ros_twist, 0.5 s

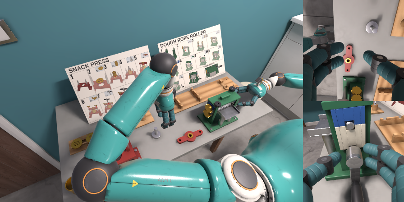R 388 -144 78, 5 97 -25, 100 -6 -4, 32, tips 0 -26 144, 12 22 146, -12 24 147. L 365 283 221, -1 0 -100, 100 0 -1, 28, tips 0 23 145, 12 -22 147, -12 -22 147. Base. Camera 54 446 726, 61 -24 -75, -41 -91 -5

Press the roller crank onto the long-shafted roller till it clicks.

right_twist: {linear: {x: -0.003, y: -0.051, z: 0.015}, angular: {x: 0.00, y: 0.00, z: 0.00}}
right_gripper: {position: 0.036}
right_thumb: {thumb_x: 0.000, thumb_y: 0.004, thumb_z: 0.000}
right_index: {index_x: 0.000, index_y: -0.007, index_z: 0.000}
right_middle: {middle_x: 0.000, middle_y: 0.000, middle_z: 0.000}
left_twist: {linear: {x: 0.000, y: 0.000, z: 0.000}, angular: {x: 0.00, y: 0.00, z: 0.00}}
left_gripper: {position: 0.028}
left_thumb: {thumb_x: 0.000, thumb_y: 0.000, thumb_z: 0.000}
left_index: {index_x: 0.000, index_y: 0.000, index_z: 0.000}
left_middle: {middle_x: 0.000, middle_y: 0.000, middle_z: 0.000}
cmd_vel: {linear: {x: 0.000, y: 0.000}, angular: {z: 0.000}}
